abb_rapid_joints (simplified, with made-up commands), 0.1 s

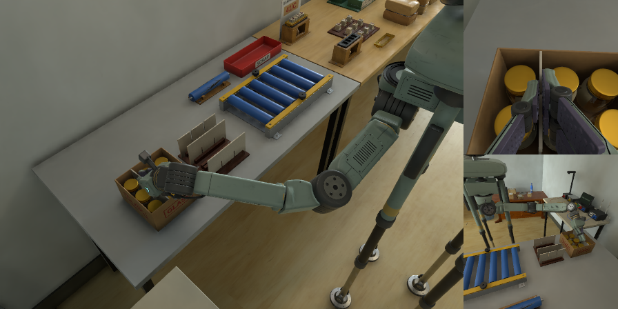R joints -93 81 67 61 78 64 41, 691 594 97, 78 -1 -62, -1 -100 1, 2. Torso joints 597. Base. Camera 66 881 880, 46 -49 -74, -76 -65 -4
MoveAbsJ [-93.3,80.6,67.2,60.9,77.7,63.8,40.7], v10, fine, tool0;
g_MoveTo 2.1;
Set_torso [596.9];
Set_base [0.0,0.0,0.0];

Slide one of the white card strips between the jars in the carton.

g_MoveTo 17.1;
Set_base [-0.1,0.1,0.0];
